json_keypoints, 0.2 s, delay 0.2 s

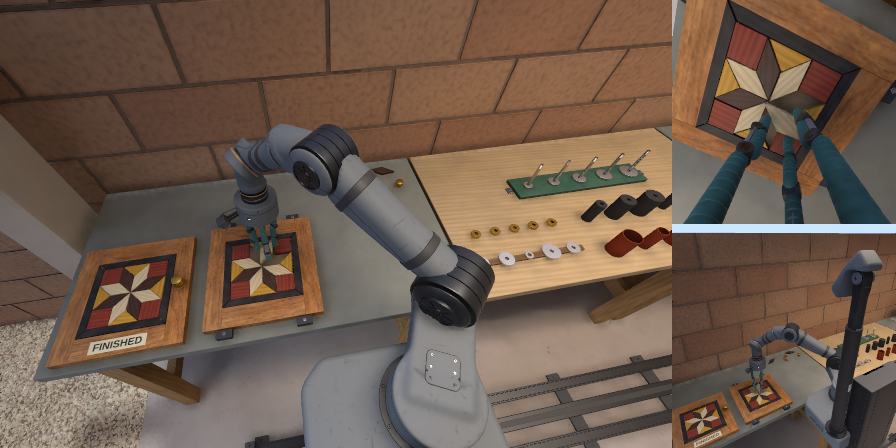R 513 268 52, -9 4 -100, 38 92 1, 41. Base. Head -10 52. Camera 14 155 769, 61 -11 -79, -17 -99 0
{"arm": {"points": [524.0, 262.9, 171.4, 501.7, 239.9, 51.8, 525.0, 296.4, 52.2]}, "base": [0.0, 0.0, 0.000], "head": [-0.173, 0.908]}

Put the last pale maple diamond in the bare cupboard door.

{"arm": {"points": [523.9, 263.6, 168.9, 502.8, 243.1, 49.3, 523.9, 294.4, 49.7]}, "head": [-0.175, 0.907]}
